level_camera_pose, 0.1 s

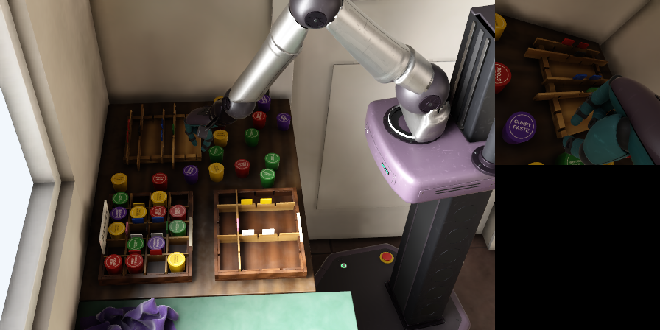R -123 1200 1232, -3 100 5, -80 -5 60, 6, tips 15 32 125, 16 62 126, 6 44 74, -10 40 66, -21 39 59. Base. Camera 1287, 0 72 69, 100 0 0
R469800558497600505420495560006t500500500i500500500m500500500r500500500l500500500 B500500500

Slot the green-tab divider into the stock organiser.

R462800567496600503409495542006
